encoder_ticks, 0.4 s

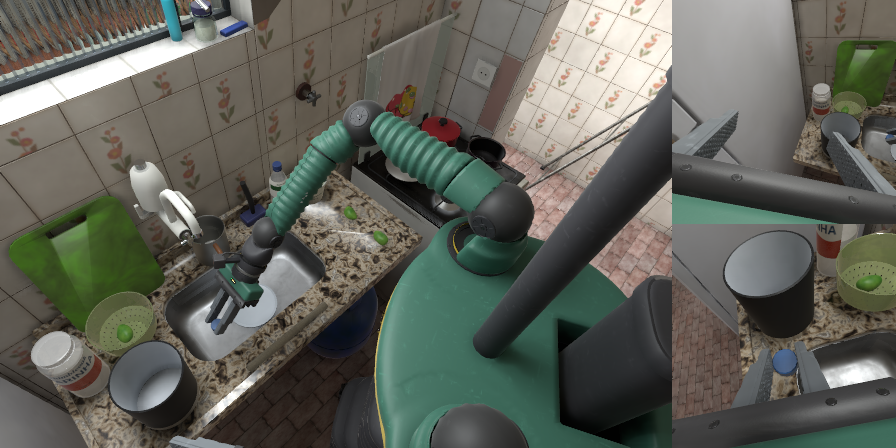R joints 30 82 50 95 108 -7 -10, 575 21 1001, 31 60 -73, 87 -50 -4, 28. L joints 126 80 130 144 -80 53 -172, 403 356 1398, 84 1 -54, -22 -90 -37, 110. Torso joints 872. Base. Camera 219 339 1906, 16 -60 -78, -95 -31 5
2385,2983,2615,3131,3277,1971,1934,28,3486,2963,3523,3688,1136,2647,90,110,872,0,0,2048

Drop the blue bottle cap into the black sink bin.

2169,2887,2560,3023,3340,1945,2086,0,3486,2964,3522,3689,1136,2646,90,110,872,0,0,2048
